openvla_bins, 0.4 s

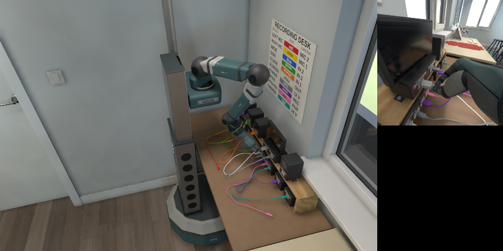R 385 130 1558, 65 56 51, 18 54 -82, 0, tips 16 40 123, 17 54 124, 6 44 69. Base. Camera 1219, -9 -79 -60

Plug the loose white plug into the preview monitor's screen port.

131 127 129 128 126 127 0 128 123 130 127 133 131 128 129 127 128 128 128
